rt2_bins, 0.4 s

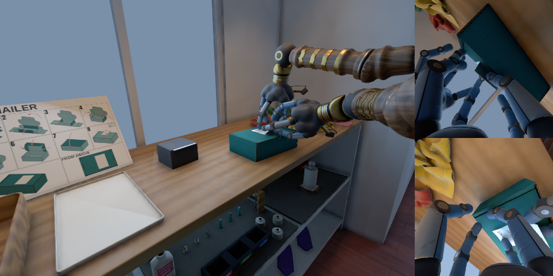R 653 -203 102, 26 -8 -96, -14 98 -12, 112, tips 0 -48 179, 25 -1 181, -3 84 176, -19 0 179. L 557 -120 113, 93 -1 -36, -36 0 -93, 30, tips 0 22 186, 65 0 179, 0 -27 179, -64 0 179. Base. Camera 86 498 305, 81 -50 -30, -54 -84 -6

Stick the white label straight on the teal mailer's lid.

0 128 128 128 128 128 128 108 128 128 128 128 128 128 128 128 128 128 128 128 105 128 146 129 135 106 206 128 125 128 128 128 128 128 128 128 128 128 128 128 128 128
